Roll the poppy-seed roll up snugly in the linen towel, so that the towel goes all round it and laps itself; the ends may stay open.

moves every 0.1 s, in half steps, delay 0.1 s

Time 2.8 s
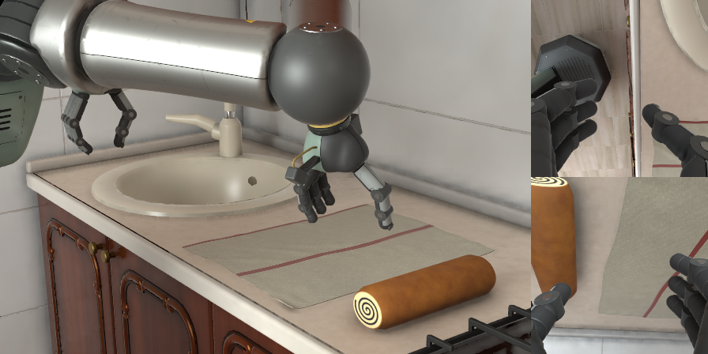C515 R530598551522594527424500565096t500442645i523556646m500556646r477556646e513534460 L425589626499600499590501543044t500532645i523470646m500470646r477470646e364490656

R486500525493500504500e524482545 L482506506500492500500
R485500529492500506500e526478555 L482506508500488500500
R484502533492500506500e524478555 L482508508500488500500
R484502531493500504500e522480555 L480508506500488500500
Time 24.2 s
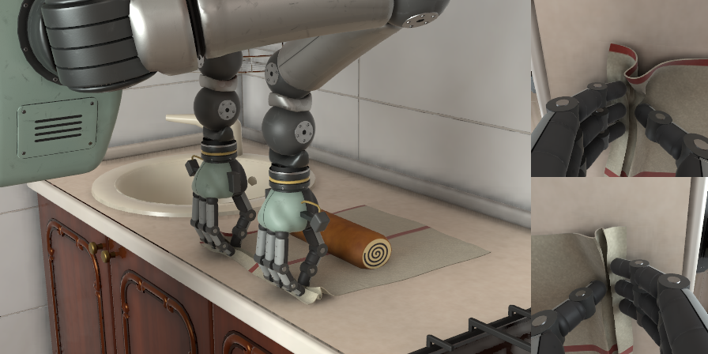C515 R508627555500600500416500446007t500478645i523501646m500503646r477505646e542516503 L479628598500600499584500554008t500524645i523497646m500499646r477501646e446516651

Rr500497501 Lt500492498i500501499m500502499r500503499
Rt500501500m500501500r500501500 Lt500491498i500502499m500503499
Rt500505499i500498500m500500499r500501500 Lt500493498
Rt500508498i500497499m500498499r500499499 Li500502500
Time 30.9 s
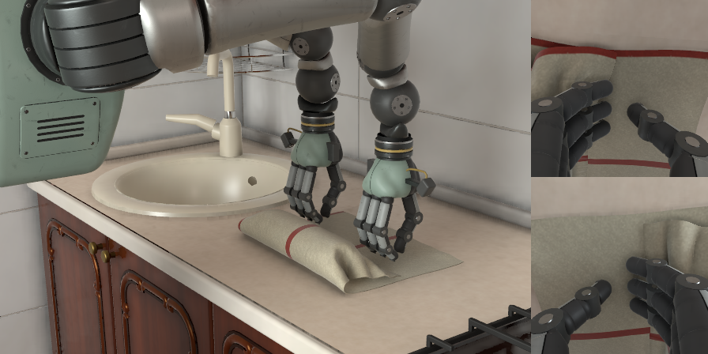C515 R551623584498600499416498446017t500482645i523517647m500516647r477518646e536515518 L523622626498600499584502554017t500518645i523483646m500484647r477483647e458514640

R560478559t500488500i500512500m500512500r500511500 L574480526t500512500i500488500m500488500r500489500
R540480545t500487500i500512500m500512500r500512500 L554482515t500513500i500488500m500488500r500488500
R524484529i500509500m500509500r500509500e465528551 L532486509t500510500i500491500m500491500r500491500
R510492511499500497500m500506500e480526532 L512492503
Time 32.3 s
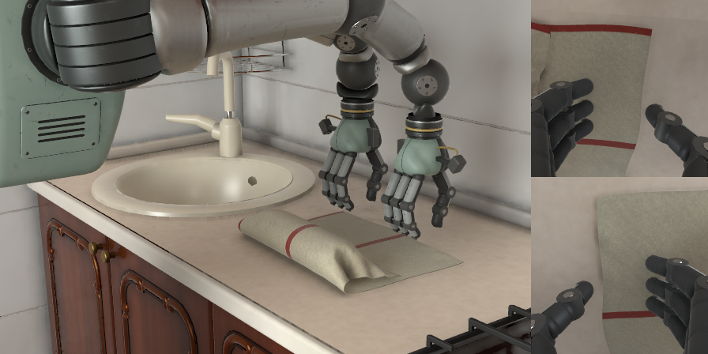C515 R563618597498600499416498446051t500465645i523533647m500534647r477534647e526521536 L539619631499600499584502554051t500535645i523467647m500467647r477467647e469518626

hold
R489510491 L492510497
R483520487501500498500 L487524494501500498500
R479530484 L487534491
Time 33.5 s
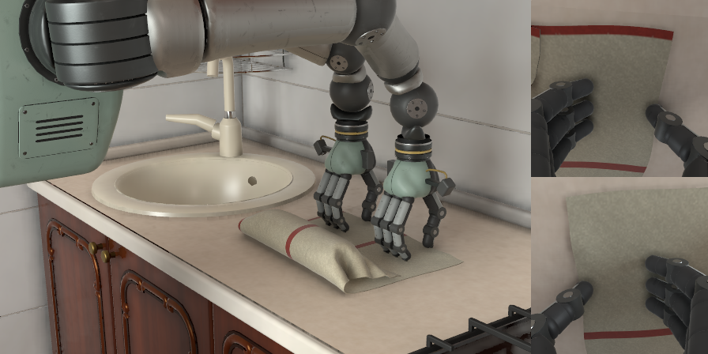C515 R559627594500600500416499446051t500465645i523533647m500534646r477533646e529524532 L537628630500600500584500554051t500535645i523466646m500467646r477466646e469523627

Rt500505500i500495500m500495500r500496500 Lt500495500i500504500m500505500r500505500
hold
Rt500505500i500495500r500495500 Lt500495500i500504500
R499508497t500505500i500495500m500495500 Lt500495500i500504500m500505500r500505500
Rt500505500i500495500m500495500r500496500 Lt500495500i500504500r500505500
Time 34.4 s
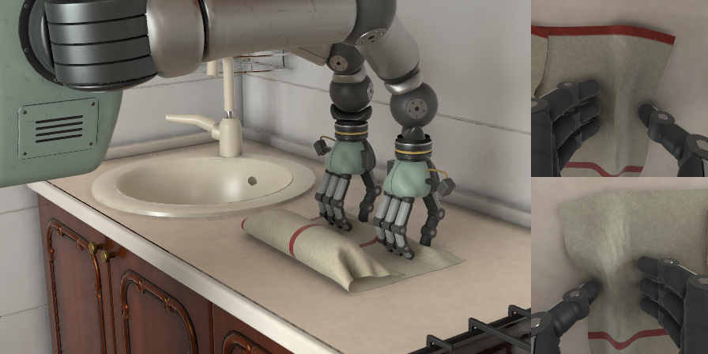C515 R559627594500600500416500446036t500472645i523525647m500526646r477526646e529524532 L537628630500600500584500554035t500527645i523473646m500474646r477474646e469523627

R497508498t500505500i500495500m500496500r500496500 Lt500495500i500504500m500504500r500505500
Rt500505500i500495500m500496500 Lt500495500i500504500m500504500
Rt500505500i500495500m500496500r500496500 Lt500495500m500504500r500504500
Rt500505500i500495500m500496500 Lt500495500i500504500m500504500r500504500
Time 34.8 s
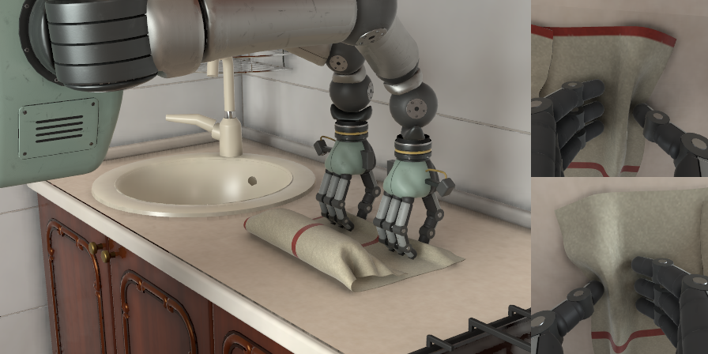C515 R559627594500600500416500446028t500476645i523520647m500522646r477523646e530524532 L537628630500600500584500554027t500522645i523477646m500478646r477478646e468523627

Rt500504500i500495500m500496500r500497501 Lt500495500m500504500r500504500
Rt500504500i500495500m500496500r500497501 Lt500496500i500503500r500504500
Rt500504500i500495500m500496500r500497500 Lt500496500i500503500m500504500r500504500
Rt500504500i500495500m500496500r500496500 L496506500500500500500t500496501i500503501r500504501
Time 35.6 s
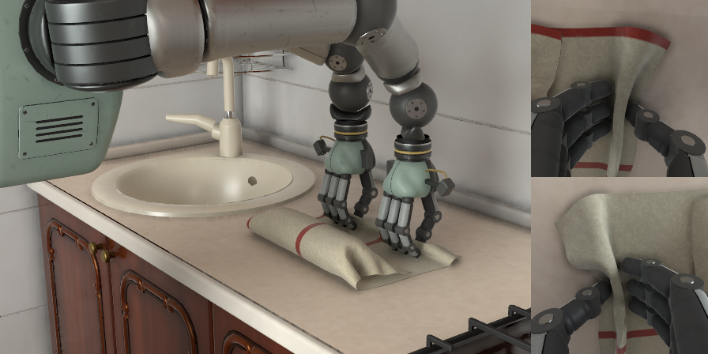C515 R559627594500600500416500446011t500484644i523510646m500513646r477515646e530524532 L537628630500600500584500554010t500513645i523484646m500485647r477485647e468523628

Rt500503501i500495500m500496501r500497501 Lt500495500m500505500
Rt500503501i500495500m500496500r500497501 Lt500495500i500504500m500505500r500505500
Rt500504500i500495500m500495500r500496500 Lt500495500i500504500m500505500r500506500
Rt500505500i500495500m500495500r500495500 Lt500495500i500504500m500505500
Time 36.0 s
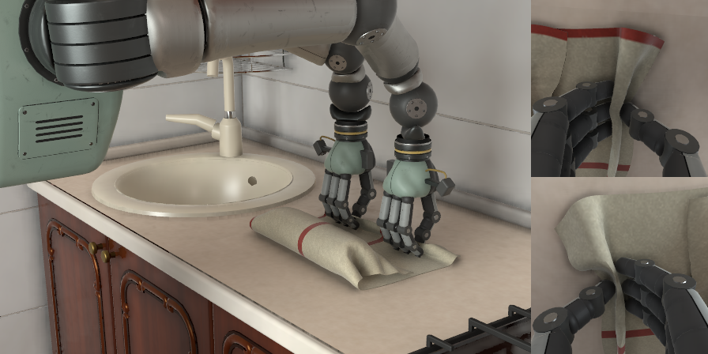C515 R559627594500600500416500446005t500487645i523505647m500510647r477511646e530524532 L537628630500600500584500554001t500508645i523489646m500489647r477490647e468523628

Ri500496500m500495500r500495500 Lt500499500i500504501m500505500r500506500
Rt500499500m500499500r500495500 Lt500500499i500505500m500501499r500506499
Rt500499500r500495500 Lt500500499i500505500r500507499
Rm500500499r500495500 Li500506499
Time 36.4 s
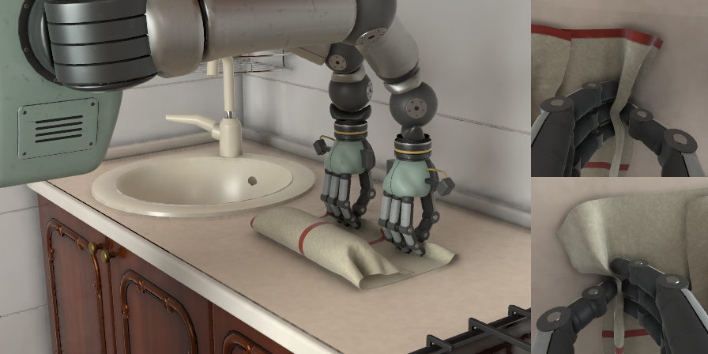C515 R559626594500600500416500446002t500489645i523501647m500508647r477506647e530524532 L537628630500600500584500554001t500508645i523493647m500490647r477495647e468523628

Rr500495500 Li500505500
Rt500502499i500499499m500498499r500500499 Li500503500r500501500
Rt500505498i500497499m500496499r500499499 Lt500496499i500501500m500502500r500502499
Rt500508497i500495498m500495498r500498498 Lt500493497i500502499m500504499r500504498
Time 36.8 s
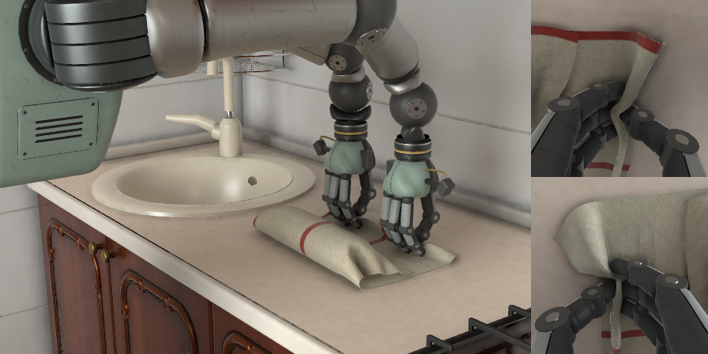C515 R559627594500600500416500446002t500489644i523500646m500508646r477503646e530524532 L537628630500600500584500554001t500508645i523497647m500489647r477497647e468523628

Lt500491496i500503498m500505498r500505497
hold
Lr500505498
hold
R498506496 L496504500
R496496495 L494494498
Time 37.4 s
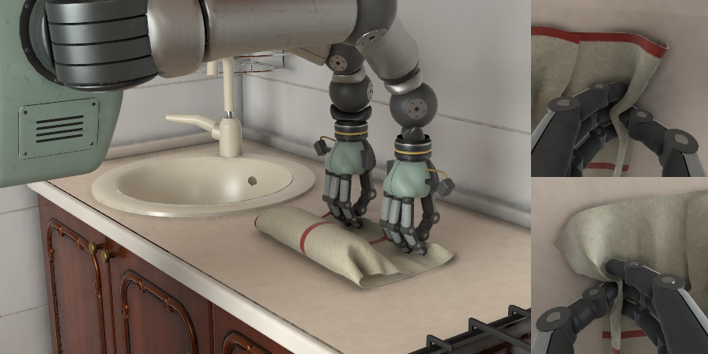C515 R559627594500600500416500446000t500491644i523497645m500509646r477503646e529524532 L537628630500600500584500554000t500507644i523499646m500489646r477498646e468523628

R495482492 L492478497
R494460491499500502500 L490454496499500502500
R489444491m500494498 L487438494
R489450491 L487446494
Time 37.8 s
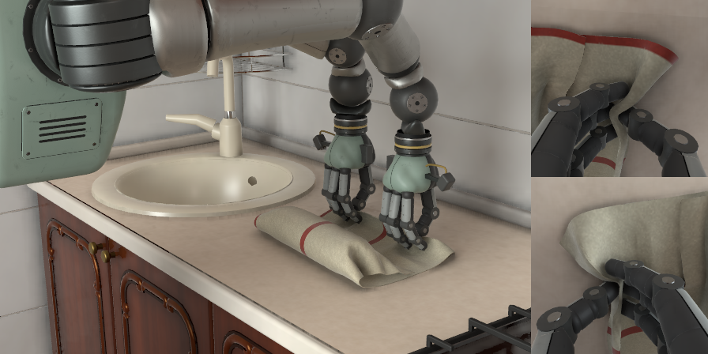C515 R558623593499600500416499446000t500491644i523496645m500509646r477503645e531521530 L536624629500600499584501554000t500507644i523500645m500489646r477498646e467519629

R491466492 L492464495499500502500
R496484495499500502500 L494482498
R499496497
hold
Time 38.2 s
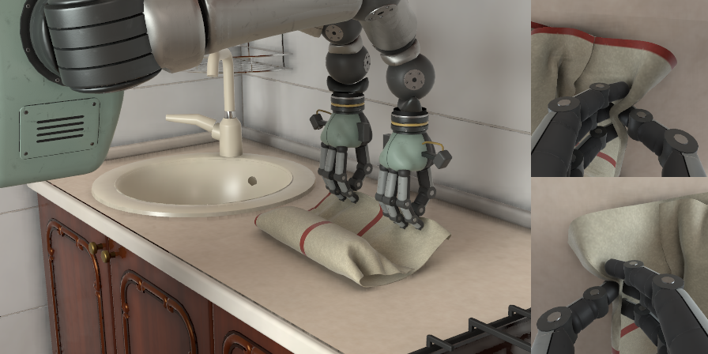C515 R557615592499600500416499445000t500491644i523496645m500509647r477503645e531516528 L535615628499600499584502554000t500507644i523500645m500489646r477498647e465514631

hold
hold
R491490492 L490492496
R481480485 L483484489
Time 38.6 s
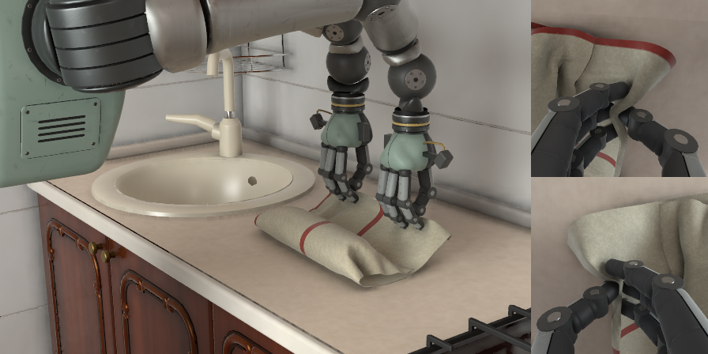C515 R557615592498600499416498445000t500491644i523496645m500509647r477503645e531516528 L535615628498600499584502554000t500507644i523500645m500489646r477498647e465514631

R466462476 L470472483
R449450465 L455462474
R432454454 L440462464
R420464447 L429468455
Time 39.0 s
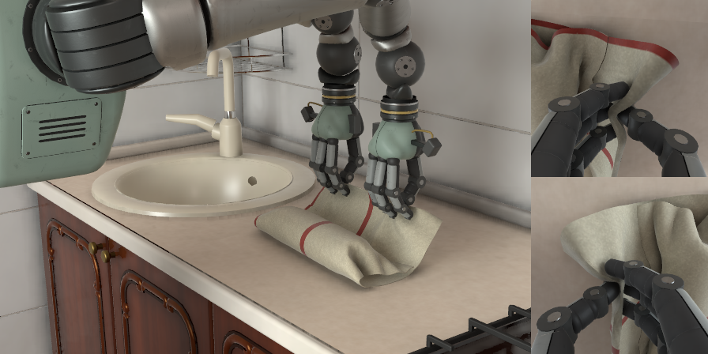C515 R550608588499600499416498445000t500491644i523496645m500509647r477503645e534510520 L529610625499600499584502554000t500507644i523500645m500489646r477498647e461509636

R415484444e515482450 L424486452
R413506442 L423502453
R423526449 L433518460
R437540458 L446528466
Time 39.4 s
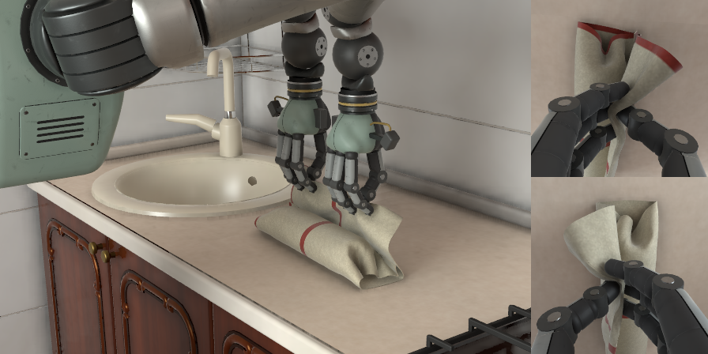C515 R532604577499600500416499445000t500491644i523496645m500509647r477503645e538506509 L513606615499600499584501554000t500507644i523500645m500489646r477498647e452505644

R463538472 L466528479
R482530484 L482520491
R493516493t500503499i500504501m500497499r500501500 L491510499t500496498i500497501m500503499r500501499
Rt500497500i500512502m500501500r500507501 Lt500503500i500491502m500500499r500494500
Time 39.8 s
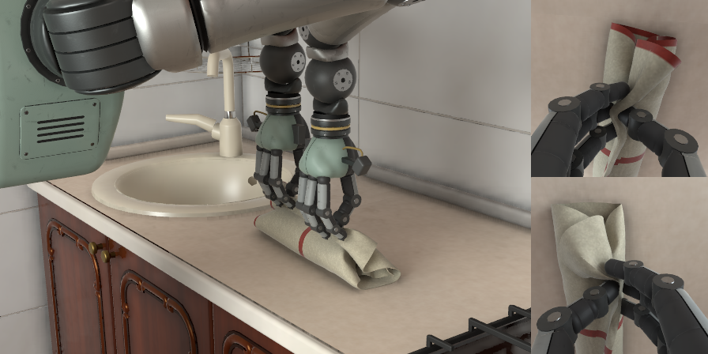C515 R523612571499600499416499445000t500491644i523496645m500509647r477502645e540510506 L506612609499600499584502554000t500507644i523500645m500489646r477498647e450508646

Rt500494501i500513501m500505500r500511501 Lt500508500i500487501m500497500r500489499
Rt500493501i500514501m500505500r500511501 L496500500t500509500i500489501r500490499
Ri500510501r500507501 Lt500508501r500492500
Lt500504501r500496501
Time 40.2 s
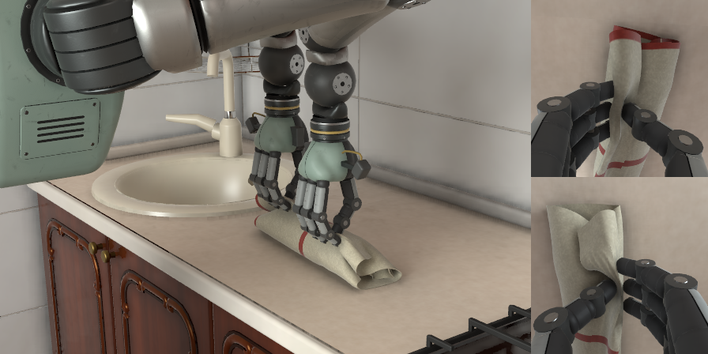C515 R523612570499600499416498445007t500487644i523507646m500512647r477511646e540511506 L505612610499600499584502554007t500512644i523490646m500487646r477490646e450508647

Rt500499500i500503500 Li500498500
R496500500 L497500498i500499500
R492506495 L490504494
R485512490 L481510488e504504498
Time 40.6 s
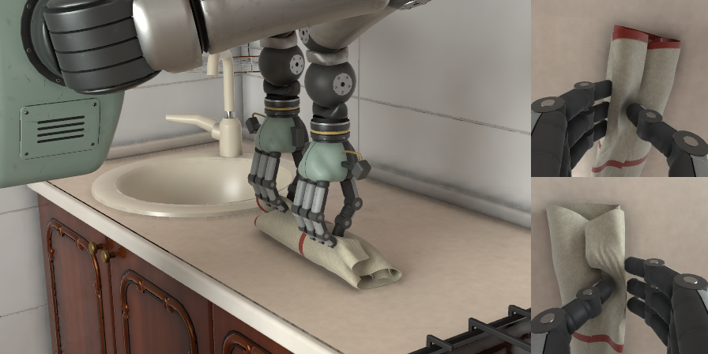C515 R523612570499600499416498445012t500484645i523513647m500514647r477514647e540511506 L505612610499600499584502554012t500516645i523486646m500486646r477485647e450509647

R476520485 L471516482e499504502
R471528482 L466524476
R474536481 L466538479t500501500
R477540483 L471548482t500504501
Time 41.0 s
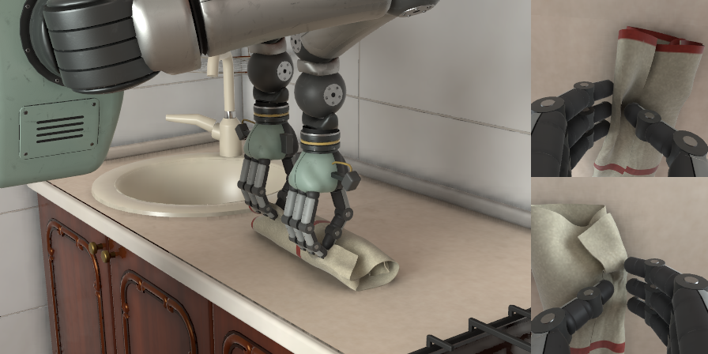C515 R519617568499600499416498445011t500486644i523514646m500514647r477514647e541514506 L500615606499600499584501554008t500512644i523486646m500486646r477485647e449509647

R476540485 L475546484t500504501
R473532483 L474538481t500502500
R465520477 L466526476
R461506475e500504500 L459510474
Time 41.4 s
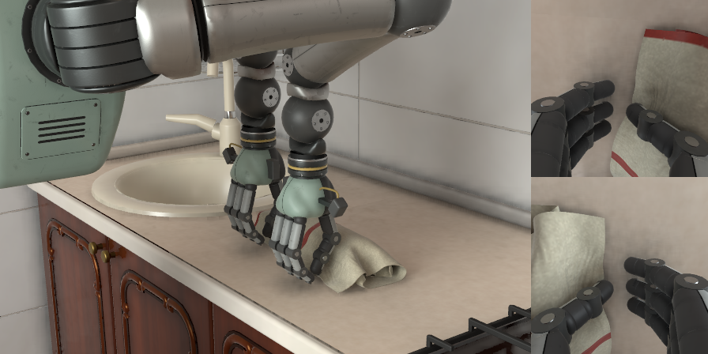C515 R514625564498600499416498445012t500485645i523514646m500514647r477514647e541519506 L494625602499600499584502554012t500516645i523486646m500486646r477485647e450516648

R466500479e500500500 L465502477t500499500
R478498486e500500500 L475498484
R490500494 L488498492
R495500497 L495500497
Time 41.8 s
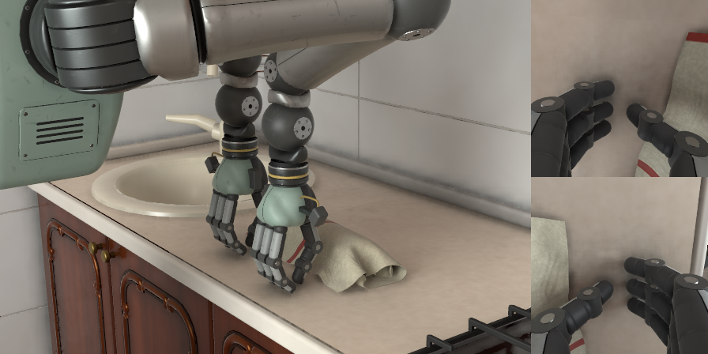C515 R507626560499600499416499445012t500485645i523514646m500514647r477514647e541520506 L487626598499600499584502554012t500516645i523486646m500486646r477485647e449517649

hold
hold
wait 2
R500498500
R499500502
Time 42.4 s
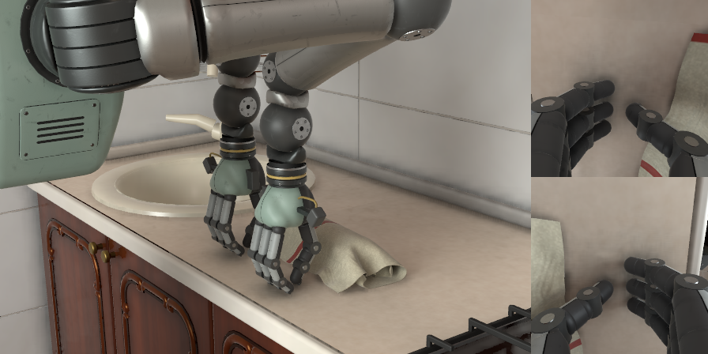C515 R507626560499600499416498445012t500485645i523514646m500514647r477514647e541520506 L486627598499600498584502554011t500515645i523486646m500486646r477485647e449517649

R499500502
hold
hold
hold
R498490496 L494490498
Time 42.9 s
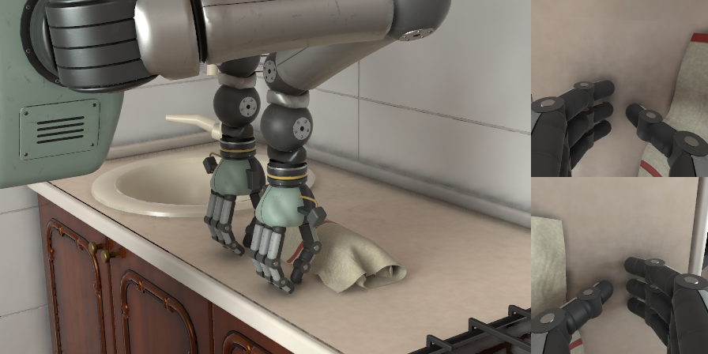C515 R507626560499600499416498445012t500485645i523514646m500514647r477514647e541520506 L487627598499600498584502554011t500515645i523486646m500486646r477485647e449517649

R498478492t500497500i500502500m500502500r500502499 L488480497t500502500i500498500m500498500r500499499
R498460485t500494500i500506500m500505500r500505500 L476462497t500506500i500494500m500494500r500495499
R501444477t500491500i500509500m500508500r500509500 L467446500t500509500i500491500m500491500r500492500
R508432465t500489500i500511500m500511500r500511500 L461434513t500511500i500489500m500489500r500489500e460450517
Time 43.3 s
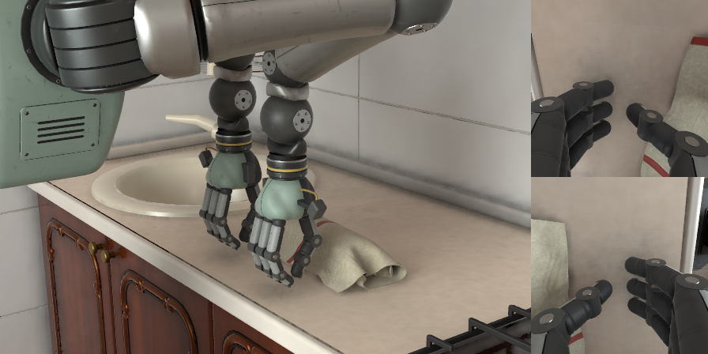C515 R507622558499600499416498445015t500483645i523515646m500516647r477515646e542517504 L484622597499600498584502554014t500517645i523485646m500485646r477485646e447514650

R517430454t500488500i500512500m500512500r500512500 L460430526t500512500i500488500m500488500r500488500e448452522
R527432451t500488500i500512500m500512500r500512500e500452426 L462430542t500513500i500488500m500488500r500488500e434458529
R532436449t500487500i500512500m500512500r500512500e491438428 L463434550t500513500i500488500m500488500r500488500
R530444453t500487500i500512500m500512500r500512500e488444433 L467442548t500513500i500488500m500488500r500488500
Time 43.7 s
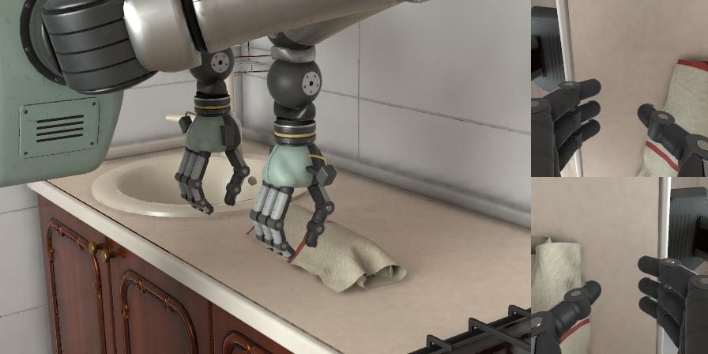C515 R511607549499600500416499445039t500471645i523528646m500528647r477528647e542507490 L476607603499600499584502554039t500529645i523472647m500472647r477472646e435504656

R523452460499502502500t500488500i500511500m500512500r500512500e490466441 L471452538t500512500i500489500m500489500r500488500
R515468472i500508500r500508500 L481466526i500492500m500492500r500492500
R511480483 L488478516502500501500
R505490492t500497500 L495490508
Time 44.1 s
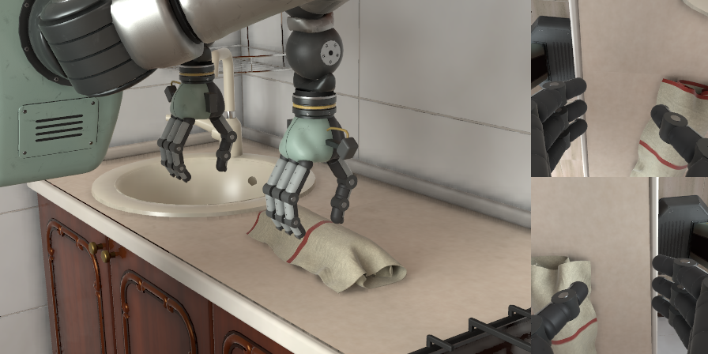C515 R516597541498600499416498446065t500458645i523541647m500541647r477541647e540498477 L470597612499600498584502554065t500542645i523459647m500459647r477459646e421499660

hold
hold
hold
hold
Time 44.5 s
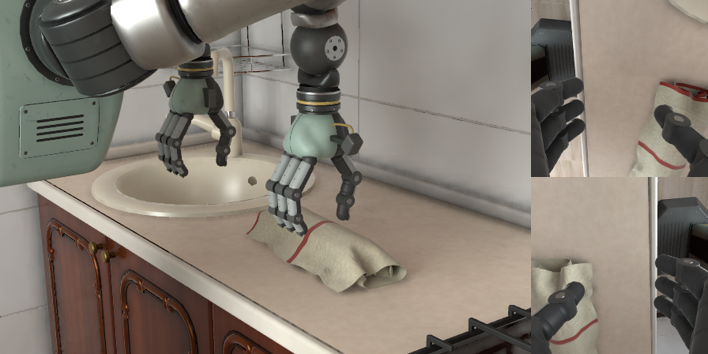C515 R517596540498600499416498446069t500456645i523542646m500543647r477542647e540497476 L469596613499600499584502554069t500544645i523457647m500457647r477458646e420498660

hold
hold
hold
hold
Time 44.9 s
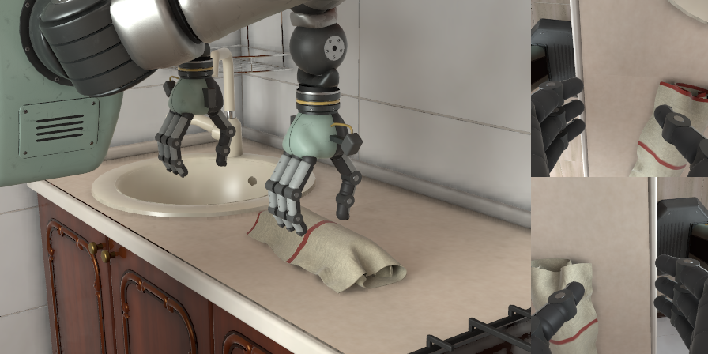C515 R517596540498600499416498446070t500456645i523542646m500543647r477542647e540497476 L469596613499600499584502554069t500544645i523457647m500457647r477458646e420498660

hold
hold
hold
hold
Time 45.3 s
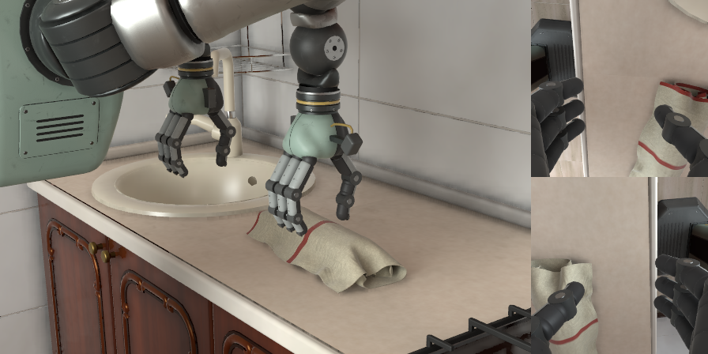C515 R517596540498600499416498446070t500456645i523542646m500543647r477542647e540497476 L469596613499600499584502554069t500544645i523457647m500457647r477458646e420498660

done
